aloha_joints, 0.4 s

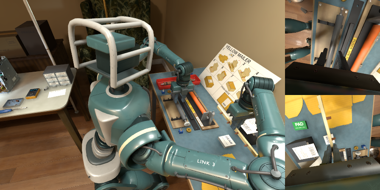R joints 122 49 -106 101 -68 95 -29, 445 -238 157, 1 -1 -100, -98 21 -1, 7. L joints 108 27 -97 113 -75 86 -18, 373 59 77, 0 0 -100, 98 -21 0, 33. Torso joints 244. Base. Camera -46 -460 679, 26 71 -66, 93 -37 -3
[1.878, 0.478, -1.686, 1.964, -1.305, 1.497, -0.320, 0.30, 2.135, 0.860, -1.849, 1.756, -1.195, 1.663, -0.502, 0.06, 0.244, 0.000, 0.000, 0.000]

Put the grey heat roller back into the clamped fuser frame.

[1.821, 0.472, -1.763, 1.987, -1.394, 1.415, -0.301, 0.30, 2.136, 0.859, -1.849, 1.755, -1.194, 1.664, -0.503, 0.00, 0.244, 0.000, 0.000, 0.000]
